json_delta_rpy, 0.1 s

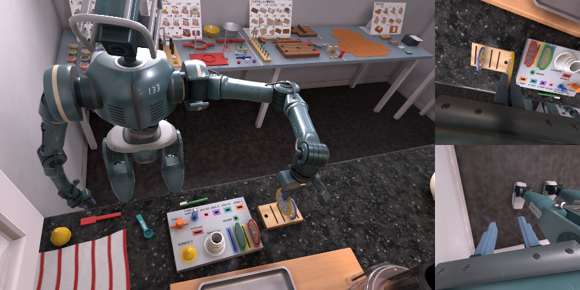R 3 -334 478, -8 26 -96, -21 94 28, 40. L 490 421 1140, 0 0 -100, 1 -100 0, 3. Base. Camera 801 24 1814, -62 26 -74, 27 96 12

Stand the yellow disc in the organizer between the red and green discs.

{"left": {"position": {"x": 5.0, "y": -21.4, "z": -4.9}, "rotation": {"roll": 0.3, "pitch": 0.6, "yaw": 0.0}, "grip": 0.00}}
